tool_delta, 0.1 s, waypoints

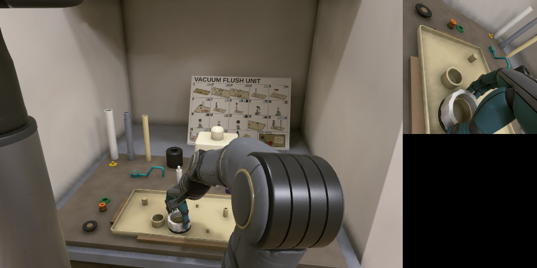R -59 488 593, 1 100 -1, -56 1 83, 53, tips 13 8 105, 18 73 106, 3 74 105. Base. Camera 541, 0 40 92, 100 0 0

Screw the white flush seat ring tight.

R499502500499501585485t501512499i500491499m500493499 B500500500
